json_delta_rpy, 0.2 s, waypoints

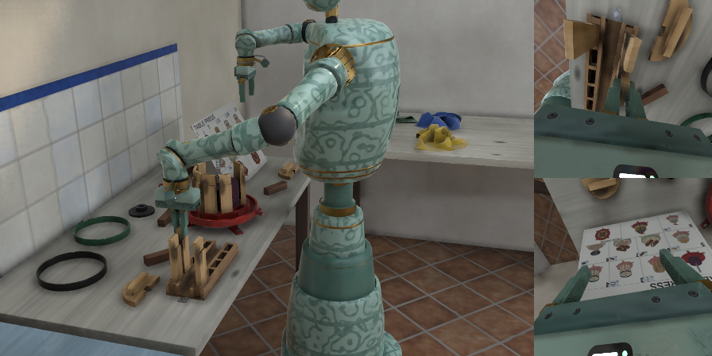R 339 -399 328, 0 0 -100, 20 98 0, 110. L 444 445 150, 0 0 -100, 97 -23 0, 10. Base. Camera 115 1821 821, 6 -93 -35, -100 -6 -2

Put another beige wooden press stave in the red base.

{"right": {"position": {"x": -0.1, "y": -0.3, "z": 0.1}}, "left": {"position": {"x": -1.8, "y": -5.4, "z": 29.6}, "rotation": {"roll": 0.0, "pitch": 0.0, "yaw": -0.5}, "grip": 0.00}, "base": {"forward": 0.1, "left": -0.1, "turn_left": 0.0}}
